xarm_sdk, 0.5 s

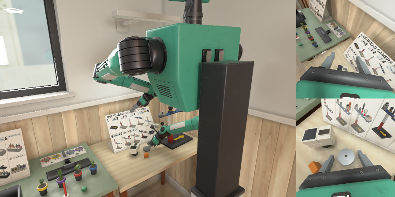R 592 -89 31, 50 50 -70, 71 -71 0, 78. L 579 26 373, 50 57 -65, 76 -65 0, 69. Base. Camera -496 534 766, 83 -49 -26, -51 -86 -3
right.set_servo_cartesian([592.3, -88.7, 31.5, 179.7, -45.4, 45.4])
right.set_gripper_position(600)
left.set_servo_cartesian([579.3, 25.6, 372.5, -180.0, -49.4, 49.2])
left.set_gripper_position(536)
base.move(0.0, 0.0, 0.0)

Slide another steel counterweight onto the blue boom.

right.set_servo_cartesian([597.1, -84.7, 15.1, 179.5, -45.3, 45.4])
left.set_servo_cartesian([578.7, 26.0, 372.8, -180.0, -49.4, 49.2])
